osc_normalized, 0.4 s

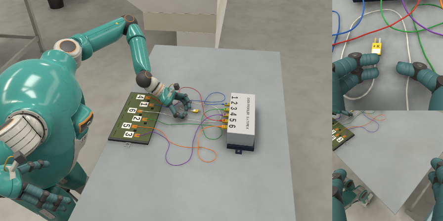R 187 -404 267, 63 43 -64, 54 -84 -3, 126, tips 0 -75 146, 12 74 147, -12 74 147. L 547 172 11, 76 -19 -63, -29 -96 -6, 23, tips 0 20 129, 12 -19 131, -12 -20 131. Base. Camera 508 -937 923, -4 78 -63, 100 1 -5

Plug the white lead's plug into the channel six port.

[0.000, 0.000, 0.000, 0.000, 0.000, 0.000, -1.00, 0.000, 0.000, 0.000, 0.000, 0.000, 0.000, 0.000, 0.000, 0.000, 0.042, 0.020, 0.125, 0.099, -0.022, -0.085, 0.65, 0.000, 0.000, 0.000, 0.000, 0.000, 0.000, 0.000, 0.000, 0.000, 0.000, 0.000, 0.000]
